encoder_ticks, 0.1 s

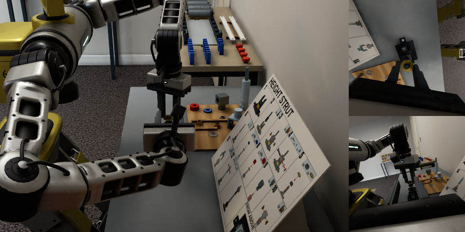R joints 12 77 -34 119 -12 54 -106, 321 -152 205, 1 100 0, 100 -1 0, 37. L joints 105 13 -105 113 -80 74 -24, 323 -5 135, 0 0 -100, -86 51 0, 32. Torso joints 333. Base. Camera 308 -1038 669, 3 89 -46, 100 -3 0
2180,2928,1661,3400,1906,2662,841,37,3248,2201,853,3337,1136,2889,1770,32,333,0,0,2048

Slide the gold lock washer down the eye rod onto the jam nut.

2180,2928,1661,3400,1906,2662,842,37,3244,2200,849,3336,1131,2886,1772,0,333,0,0,2048
